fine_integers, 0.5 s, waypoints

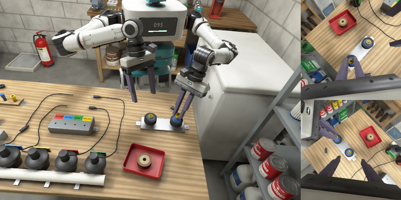R 502 -141 157, 30 14 -94, 42 -91 0, 84. L 569 -1 88, 20 -28 -94, -82 -57 0, 21. Base. Camera 1045 -279 647, -70 22 -68, 23 97 7
50201,-14123,15698,-29597,-6492,-4999,8362,56862,-125,8763,26105,-13612,4660,2058,0,0,0

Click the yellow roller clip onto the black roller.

50191,-14120,15698,-29591,-6492,-4998,8362,56758,-187,8374,26081,-13601,4665,0,11,-2,0
